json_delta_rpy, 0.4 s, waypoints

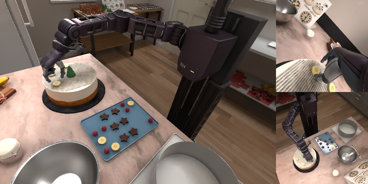R 688 -211 136, 3 0 -100, 97 22 3, 25, tips 12 13 104, 13 65 105, 5 36 62, -8 34 55, -17 33 50. Base. Camera 705 366 527, -47 -59 -66, -83 54 11

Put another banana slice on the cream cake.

{"arm": {"position": {"x": -74.4, "y": 46.6, "z": 38.7}, "rotation": {"roll": 0.6, "pitch": -0.1, "yaw": 14.4}, "thumb": {"thumb_x": -0.3, "thumb_y": 0.5, "thumb_z": 0.0}, "index": {"index_x": 0.0, "index_y": 0.2, "index_z": 0.0}, "middle": {"middle_x": 0.0, "middle_y": 0.1, "middle_z": -0.5}, "ring": {"ring_x": 0.0, "ring_y": 0.0, "ring_z": 0.1}, "little": {"little_x": 0.2, "little_y": 0.0, "little_z": 0.1}}, "base": {"forward": -0.1, "left": 0.0, "turn_left": 0.0}}
